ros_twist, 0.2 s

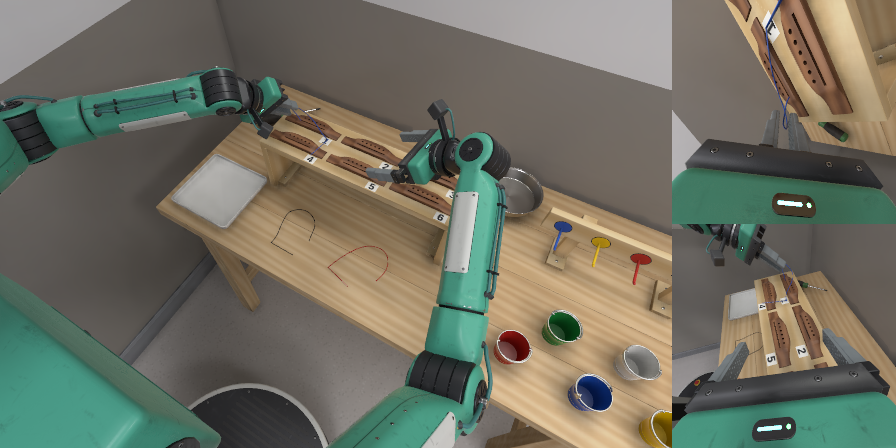R 714 -67 250, 12 84 -52, 99 -13 2, 110. L 762 224 210, 72 -18 -67, -43 64 -64, 13. Camera 183 -281 871, 45 30 -84, 52 -86 -3

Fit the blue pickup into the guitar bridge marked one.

right_twist: {linear: {x: 0.000, y: 0.000, z: 0.000}, angular: {x: 0.00, y: 0.00, z: 0.00}}
right_gripper: {position: 0.110}
left_twist: {linear: {x: 0.001, y: 0.001, z: 0.002}, angular: {x: 0.00, y: 0.00, z: 0.00}}
left_gripper: {position: 0.011}
